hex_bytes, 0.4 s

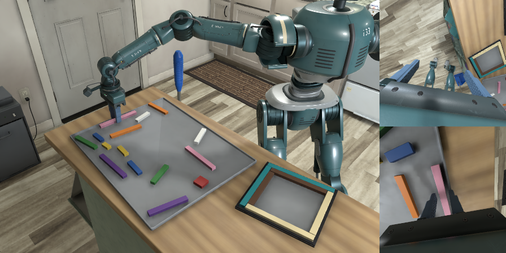R -284 718 1042, 0 100 0, -62 0 78, 30. L 641 420 671, 0 100 0, -99 0 -15, 110. Base. Camera 1602, 0 59 81, 100 0 0

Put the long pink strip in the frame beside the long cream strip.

800800800800800800E88800800800800800800000800800800
